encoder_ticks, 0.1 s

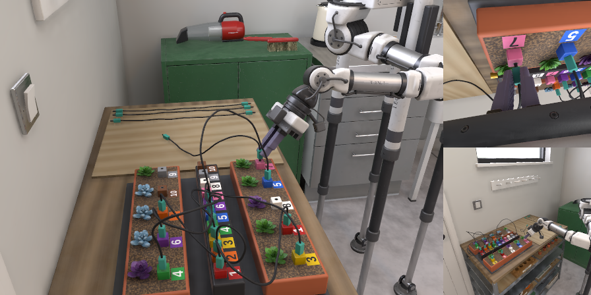R joints -109 83 91 130 112 57 156, 650 253 103, 64 0 -77, 2 100 2, 11. Torso joints 677. Base. Camera 1076 1047 609, -32 -81 -48, -93 37 -1
812,2991,3080,3527,3324,2699,3823,11,677,0,0,2048

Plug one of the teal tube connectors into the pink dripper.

822,2974,3108,3513,3347,2704,3826,0,679,0,0,2048
